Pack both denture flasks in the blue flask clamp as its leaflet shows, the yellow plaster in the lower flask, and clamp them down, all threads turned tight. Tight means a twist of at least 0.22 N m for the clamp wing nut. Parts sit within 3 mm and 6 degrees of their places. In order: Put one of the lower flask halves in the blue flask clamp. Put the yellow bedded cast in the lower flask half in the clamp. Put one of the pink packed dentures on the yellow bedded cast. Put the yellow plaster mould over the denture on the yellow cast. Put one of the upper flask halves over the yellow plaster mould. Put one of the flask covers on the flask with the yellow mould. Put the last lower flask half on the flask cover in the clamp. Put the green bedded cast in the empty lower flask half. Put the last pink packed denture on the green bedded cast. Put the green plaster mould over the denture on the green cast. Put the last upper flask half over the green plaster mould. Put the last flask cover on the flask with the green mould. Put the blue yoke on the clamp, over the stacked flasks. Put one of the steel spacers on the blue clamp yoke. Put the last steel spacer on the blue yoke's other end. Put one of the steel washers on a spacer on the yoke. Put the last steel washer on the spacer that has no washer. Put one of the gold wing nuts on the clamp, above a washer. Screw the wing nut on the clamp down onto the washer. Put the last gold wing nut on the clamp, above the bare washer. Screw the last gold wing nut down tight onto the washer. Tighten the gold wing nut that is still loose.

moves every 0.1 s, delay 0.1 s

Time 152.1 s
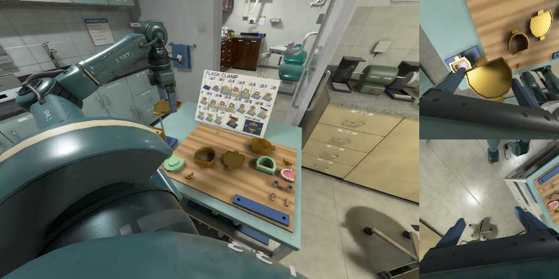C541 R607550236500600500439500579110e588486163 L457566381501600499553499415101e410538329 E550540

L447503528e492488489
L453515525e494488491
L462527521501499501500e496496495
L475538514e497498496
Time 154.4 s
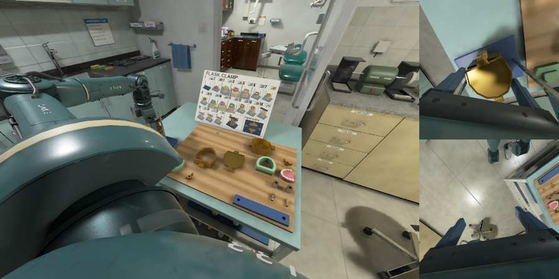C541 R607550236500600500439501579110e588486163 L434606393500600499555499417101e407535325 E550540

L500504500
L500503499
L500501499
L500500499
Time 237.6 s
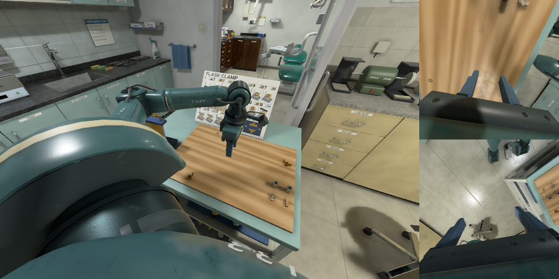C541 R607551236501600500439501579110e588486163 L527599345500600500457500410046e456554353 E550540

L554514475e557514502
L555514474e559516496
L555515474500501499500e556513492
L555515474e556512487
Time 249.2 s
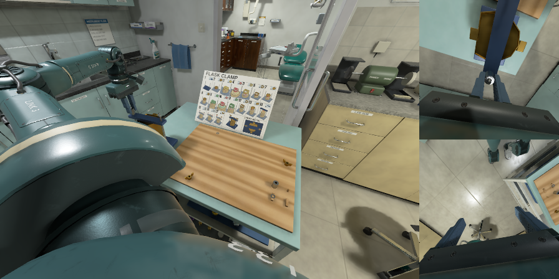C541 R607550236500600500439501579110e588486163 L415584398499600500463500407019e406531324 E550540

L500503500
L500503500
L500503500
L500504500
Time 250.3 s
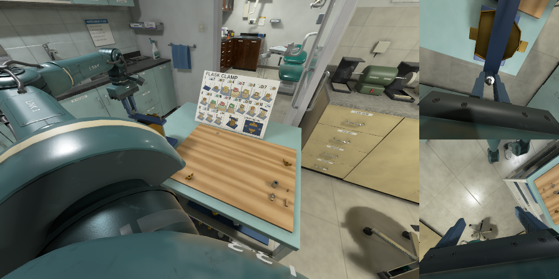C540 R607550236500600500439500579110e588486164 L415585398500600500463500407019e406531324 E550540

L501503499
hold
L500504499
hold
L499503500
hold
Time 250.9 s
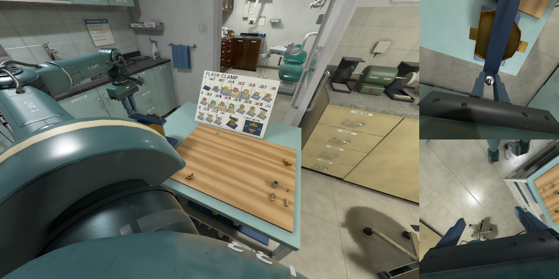C541 R607550236500600500439500579110e588486164 L415585398500600501463501407019e406530324 E550540

L499504500
L498504501
L498503502
L499503502
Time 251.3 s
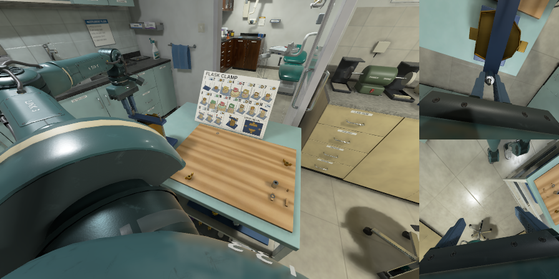C540 R607550236500600500439500579110e588486164 L415585399500600500463500407019e406531324 E550540

L500504502
L501504502
L502504502
L503504502
L504503501
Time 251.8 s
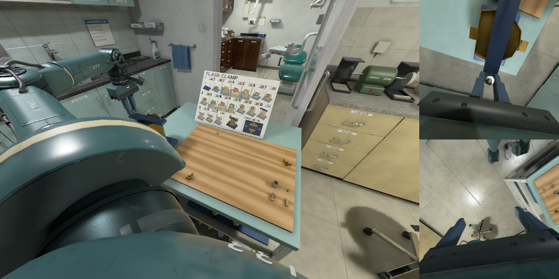C540 R607550236500600500439500579110e588486164 L415585399499600500463500407019e406531325 E550540

hold
L504504501
L505504500
L505503499
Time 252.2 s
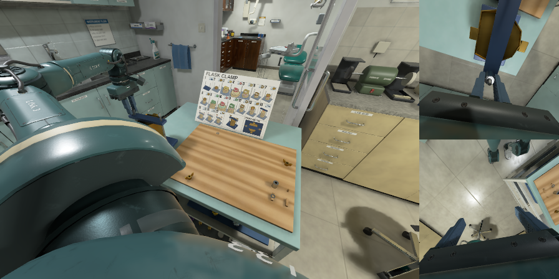C540 R607550236500600500439500579110e589486164 L416585399499600500464500407019e406531324 E550540

L504504499
L504504498
L504503498
L504503498
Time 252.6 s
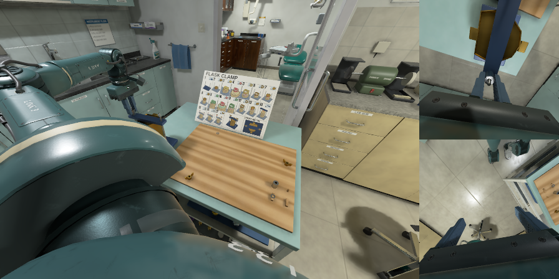C541 R607550236500600500439501579110e589486163 L416585398499600501464501407019e406530323 E550540

L503503498
L502503498
L501503498
hold
L500504499
L500503500
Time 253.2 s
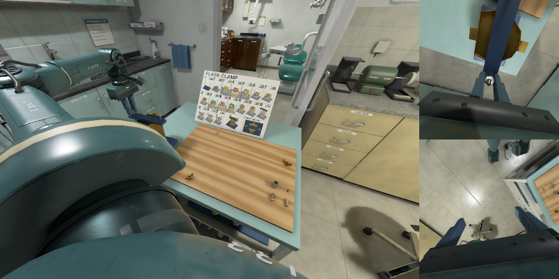C541 R607550236500600500439500579110e588486164 L415585398500600501463501407019e406530323 E550540

L499503500
L499503501
L499504502
L500504503
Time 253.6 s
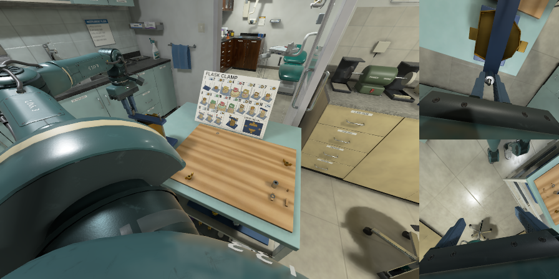C540 R607550236500600500439500579110e588486164 L415585398500600500463500407019e406530324 E550540

L500503503
L499503501
L499504500
hold
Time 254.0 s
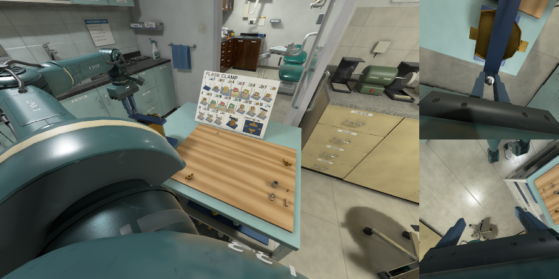C540 R607550236500600500439500579110e588486164 L415585399500600500463500407019e406530324 E550540

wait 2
L500503501
L501503501
L502504501
hold
L503503500
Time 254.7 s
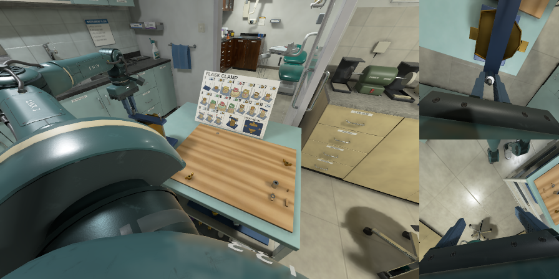C540 R607550236500600500439500579110e588486164 L415585399499600500463500407019e406530324 E550540

hold
L503504499
hold
L502503499
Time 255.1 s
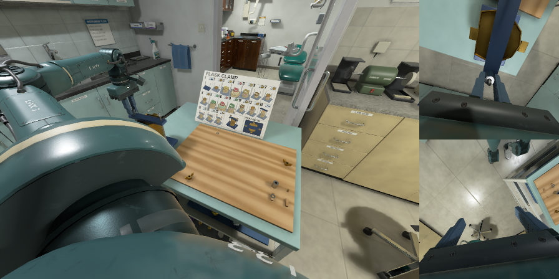C541 R607550236500600500439500579110e588486164 L416585398499600501463500407019e406530324 E550540

hold
L502504500
hold
L502503500
L502503500499502499500
L501504500
L502504500500500500500
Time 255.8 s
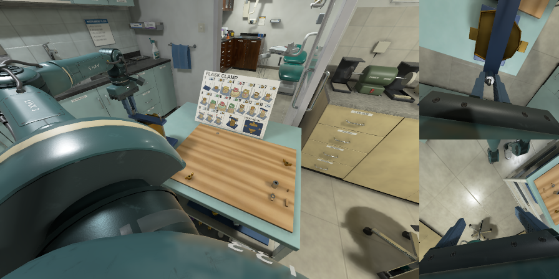C541 R607550236500600500439500579110e588486164 L415585398499600500463500407019e406530324 E550540

L502503501500498500500
L501503501500497500500
L501504501500499500500
L501504501500502500500
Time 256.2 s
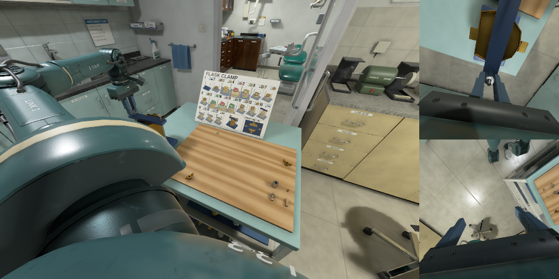C540 R607550236500600500439500579110e588486164 L415585398499600501465500406019e406530324 E550540

L502503501500504499500
L501503501500502499500
L501504501500498500500
L502504501500496500500
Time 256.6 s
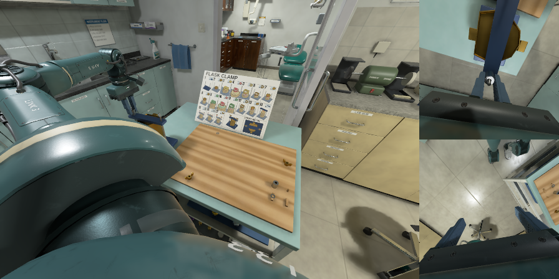C540 R607550236500600500439500579110e588486164 L415585398500600501462500407019e406530324 E550540

L501503501500499500500
L501504501499502500500
L501504501500504500500
hold
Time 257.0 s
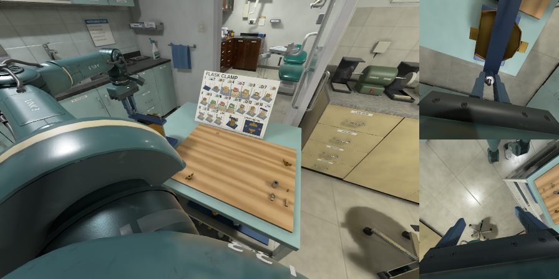C540 R607550236500600500439500579110e588486164 L415585398499600500463500407019e406530324 E550540

L500503501500499499500
L500503501499497499500
L500504501500497500500
L500504501500500500500
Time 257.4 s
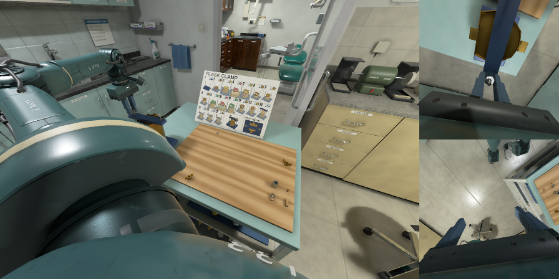C541 R607550236500600500439500579110e588486164 L415585398500600500464500407019e406530324 E550540

L500503501500503500500
L500504502500504500500
L500504502500501500500
L500503501500497500500
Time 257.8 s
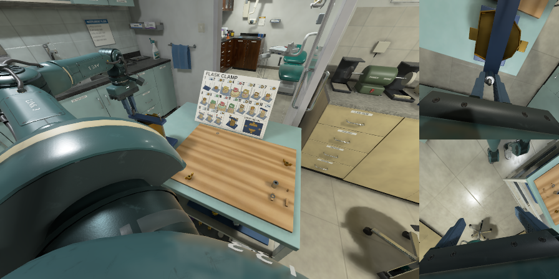C540 R607550236500600500439500579110e588486164 L415585399500600500462500408019e406530324 E550540

hold
L501504502
L502504501500502500500
L502504500500504500500
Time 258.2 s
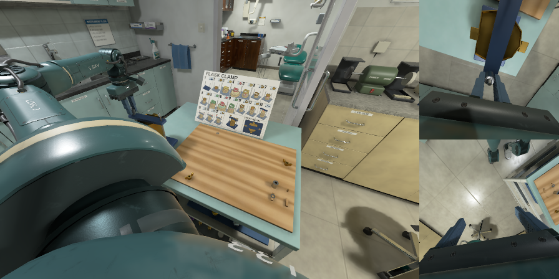C540 R607550236500600500439500579110e588486164 L415585399500600500464500407019e406530324 E550540

L502504500500502500500
L502504500500498500500
L502504500500496500500
L502503499499499500500
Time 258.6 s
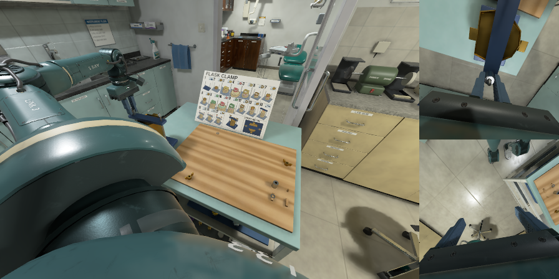C540 R607550236500600500439500579110e588486164 L415585398499600501464500407019e406530324 E550540

L501504499499502500500
L501504499500504499500
L500504499
L500503500499499500500
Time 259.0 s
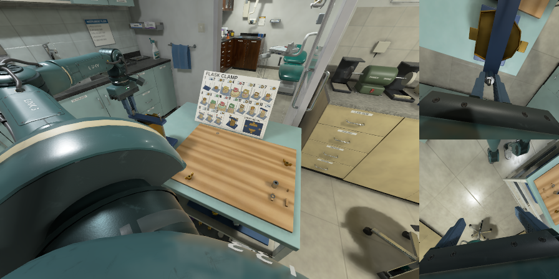C540 R607550236500600500439500579110e588486164 L415585398500600501462501408019e406530323 E550540

L499503500499496500500
L499504501
L499504501500501500500
L499503501499504501500
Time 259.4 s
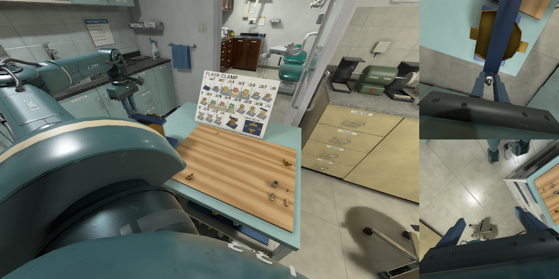C540 R607550236500600500439500579110e588486164 L415585398500600501465501406019e406530324 E550540

L499504502
L499504503500499500500
L500504503500497500500
L501504502500497500500
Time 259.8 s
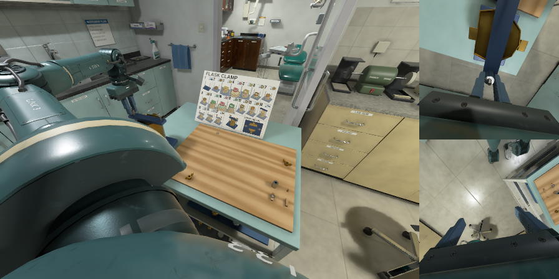C540 R607550236500600500439500579110e588486164 L415585399500600500463500407019e407530325 E550540

L502504502500500500500
L502504503500503500500
L502504502500504500500
L503504502501501500500
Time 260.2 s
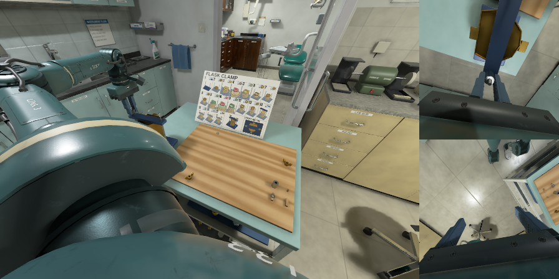C540 R607550236500600500439500579110e588486164 L415585399499600500463499407019e407530325 E550540

L504504502500497500500
L504504501500497499500
L504504500500500499500
L505504500500503499500
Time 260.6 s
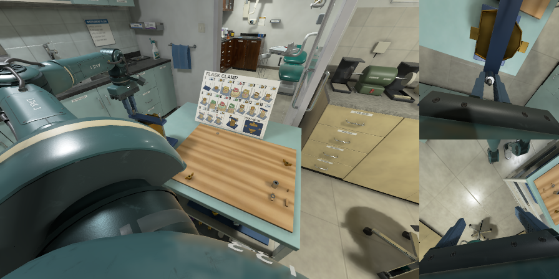C540 R607550236500600500439500579110e589486164 L416585399499600500465500406019e406530324 E550540

L505504500500504499500
L504503499500502499500
L504503499500498499500
L504504498499497499500
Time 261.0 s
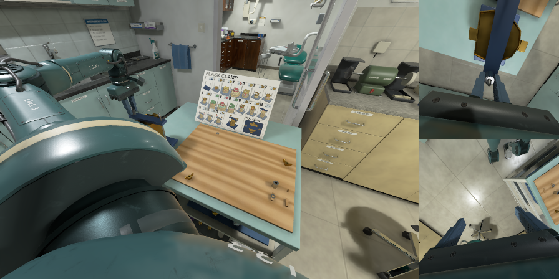C541 R607550236500600500439501579110e589486164 L416585398499600501463501407019e406529323 E550540

L503504498
L503504498499502499500
L502503498499504500500
L501503498
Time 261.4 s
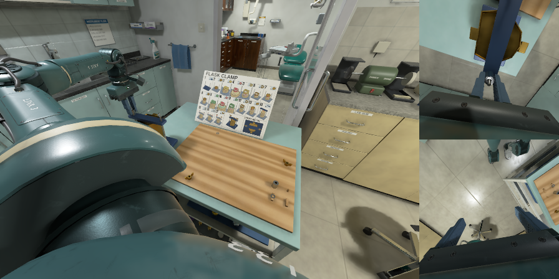C541 R607550236500600500439500579110e588486164 L415585398499600501463501407019e406529323 E550540

L501504498499499499500
L500504499499497499500
L500503499
L500503500499501500500
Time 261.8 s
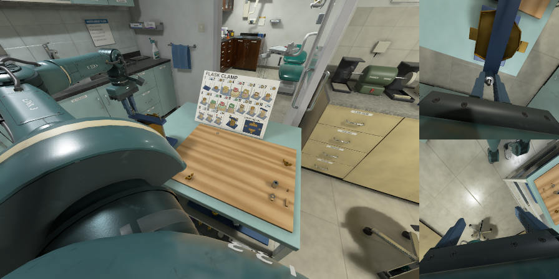C540 R607550236500600500439500579110e588486164 L415585398500600501464501407019e406529323 E550540

L500504501499503500500
hold
L500503501500500500500
L500503501500497501500
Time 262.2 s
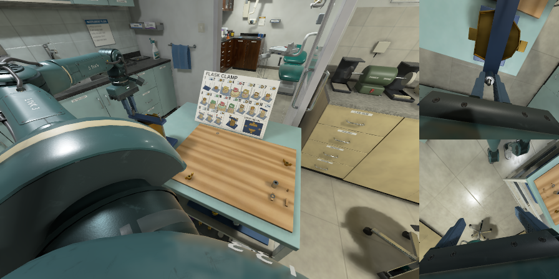C540 R607550236500600500439500579110e588486164 L415585398500600500462500407019e406529324 E550540

L500504501
L500504502500500500500
L500504501500503500500
L500504501500503500500
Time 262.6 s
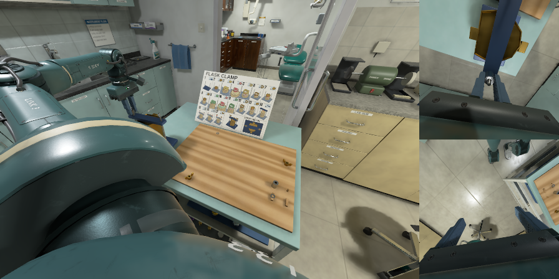C540 R607550236500600500439500579110e588486164 L415585399500600500464500407019e406529324 E550540

L501504501500501500500
L500504501500498500500
L500504501500497500500
hold
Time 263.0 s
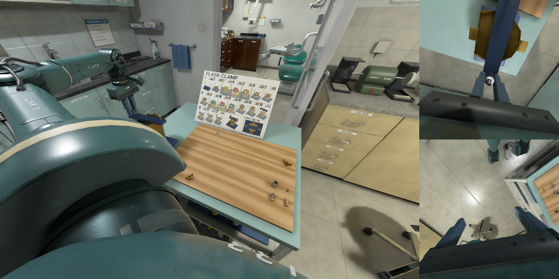C540 R607550236500600500439500579110e588486164 L415585399500600501464500407019e406529324 E550540

L501504501500502500500
L500504500500504500500
hold
L500504501499498500500
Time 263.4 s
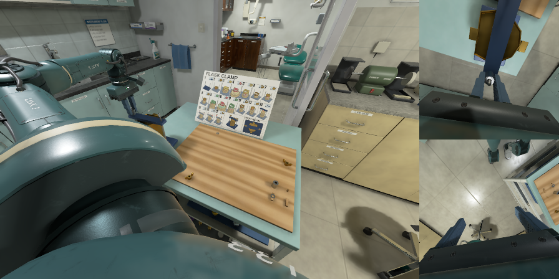C540 R607550236500600500439500579110e588486164 L415585398500600501462501408019e406529324 E550540

L499503501499496500500
L499504500
L500504500500501500500
L500503501500504501500
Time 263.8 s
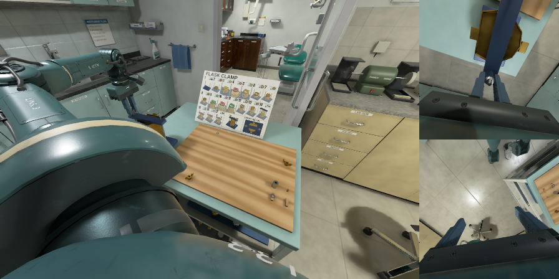C540 R607550236500600500439500579110e588486164 L415585399500600500465500406019e406529324 E550540

L499504501
L500504500500500500500
L500504501500497500500
hold
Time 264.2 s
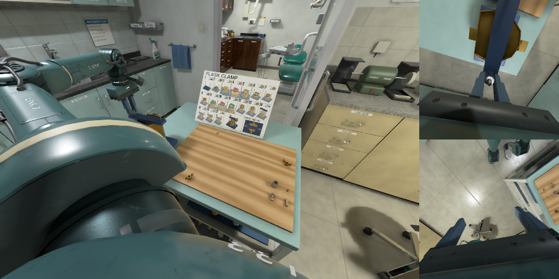C540 R607550236500600500439500579110e588486164 L415585399500600501463501407019e406529324 E550540

L501504500
L501504500500503500500
L502504500
L501504500499501500500
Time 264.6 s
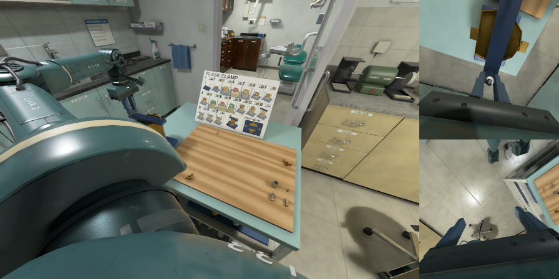C540 R607550236500600500439500579110e588486164 L415585399500600501462501407019e406529324 E550540

L501504499499498500500
L501504499500497500500
L501504499500499500500
L500503499499502500500
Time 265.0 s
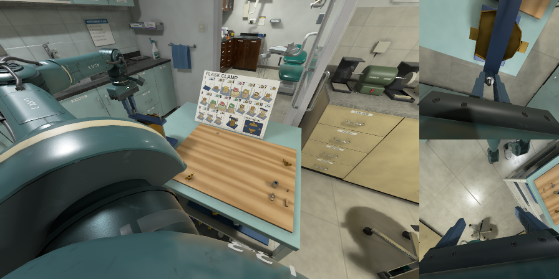C540 R607550236500600500439500579110e588486164 L415585398499600501465501406019e406529323 E550540

L499504499499504500500
L499504500499502500500
L499503500499498500500
L498504501499496500500
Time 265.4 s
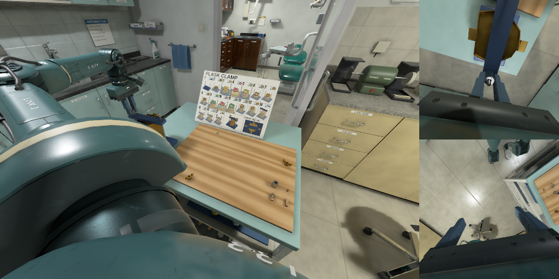C540 R607550236500600500439500579110e588486164 L415585398500600500462500407019e406529324 E550540

L498504502500498500500
L499503502500502500500
L500503501500503501500
L500504500500502501500
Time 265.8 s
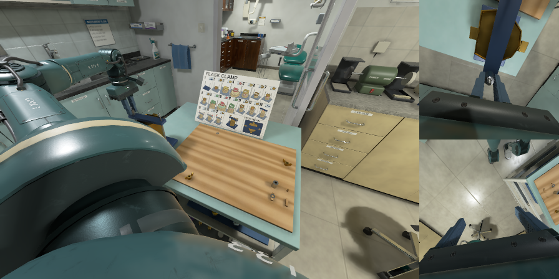C540 R607550236500600500439500579110e588486164 L415585399500600500463500407019e406529324 E550540

L500504500500501500500
hold
hold
L500501501500500500500
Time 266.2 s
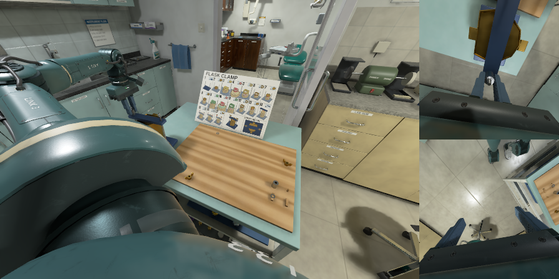C540 R607550236500600500439500579110e588486164 L415585398500600500462500407019e406529324 E550540

hold
hold
hold
L500500500
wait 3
L500500500500500500511
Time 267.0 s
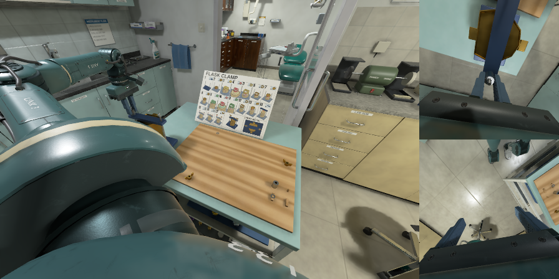C541 R607550236500600500439500579110e588486163 L415585398500600500462500407019e406529324 E550540

hold
hold
hold
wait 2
L501494500500499500500
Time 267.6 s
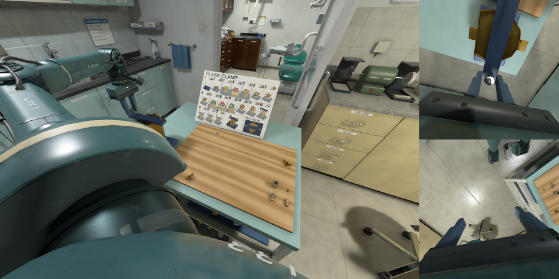C541 R607550236500600500439501579110e588486163 L415585398500600500462500407030e406529324 E550540

L505487498
L522485490
L540487482
L551494477499501500500
